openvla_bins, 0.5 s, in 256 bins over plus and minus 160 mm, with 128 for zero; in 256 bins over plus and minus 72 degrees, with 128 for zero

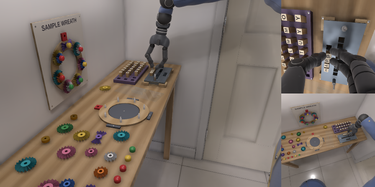R 83 -164 1255, -16 91 39, 95 24 -18, 8, tips 0 -16 177, 15 14 178, -15 15 178. Base. Camera 478, 0 -89 -45

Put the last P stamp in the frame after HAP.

122 132 126 137 134 116 12 128 123 129 128 132 129 128 133 129 128 128 128
